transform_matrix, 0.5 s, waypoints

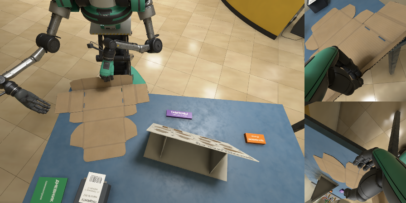R 643 -308 875, 37 93 6, 9 3 -99, 60, tips 15 9 124, 21 84 125, 4 84 125, -13 85 122, -28 87 109. L 426 -13 843, -14 -17 -98, -99 12 12, 4, tips 16 -29 124, 20 -48 125, 3 -49 126, -12 -44 120, -28 -49 109. Base. Camera 1080 217 1631, -52 6 -85, 5 100 4
right matrix: 0.923 0.095 0.372 0.643 -0.376 0.031 0.926 -0.308 0.076 -0.995 0.065 0.875; gripper: 0.060; thumb: 0.015 0.009 0.124; index: 0.021 0.084 0.125; middle: 0.004 0.084 0.125; ring: -0.013 0.085 0.122; little: -0.028 0.087 0.109
left matrix: -0.101 -0.985 -0.137 0.426 -0.978 0.123 -0.166 -0.013 0.180 0.118 -0.977 0.843; gripper: 0.004; thumb: 0.016 -0.029 0.124; index: 0.020 -0.048 0.125; middle: 0.003 -0.049 0.126; ring: -0.012 -0.044 0.120; little: -0.028 -0.049 0.109
base: 0.000 0.000 0.000

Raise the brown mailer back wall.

right matrix: 0.922 0.092 0.376 0.644 -0.379 0.025 0.925 -0.308 0.076 -0.995 0.058 0.875; thumb: 0.015 0.009 0.125; little: -0.028 0.086 0.109
left matrix: -0.102 -0.984 -0.148 0.418 -0.978 0.126 -0.165 -0.023 0.181 0.128 -0.975 0.841; gripper: 0.000; thumb: 0.015 -0.052 0.116; index: 0.020 -0.036 0.119; middle: 0.005 -0.042 0.122
